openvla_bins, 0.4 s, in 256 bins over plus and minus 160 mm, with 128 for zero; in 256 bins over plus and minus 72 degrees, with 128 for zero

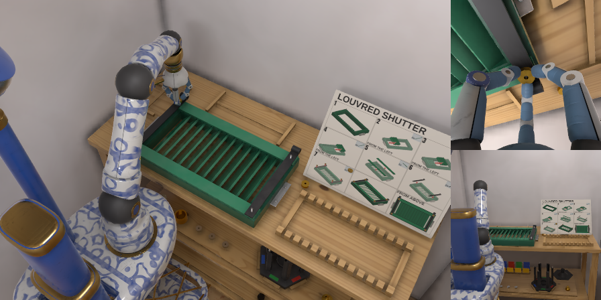R -167 -181 1620, 2 62 78, -2 -78 62, 18, tips 0 -17 145, 16 8 145, -13 10 145. Base. Camera 1220, -3 -62 -78

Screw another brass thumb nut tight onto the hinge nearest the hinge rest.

128 128 128 130 185 200 6 128 127 129 129 128 129 126 128 130 128 128 128
